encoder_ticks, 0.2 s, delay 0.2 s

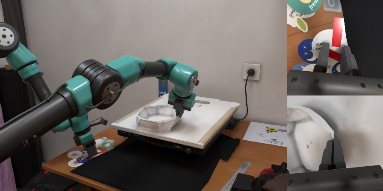R joints -5 67 35 -2 58 -14, 902 -181 193, 33 33 -89, 31 -92 -23, 2. L joints -5 53 114 -95 14 72, 657 107 18, 26 -11 -96, -40 -92 0, 26. Camera -8 -841 602, 70 66 -29, 68 -73 -3
1989,2813,2449,2031,2713,1894,2,1993,2649,3345,962,2210,2872,26

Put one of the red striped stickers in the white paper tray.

1989,2814,2446,2031,2715,1894,4,1998,2662,3338,954,2211,2877,16
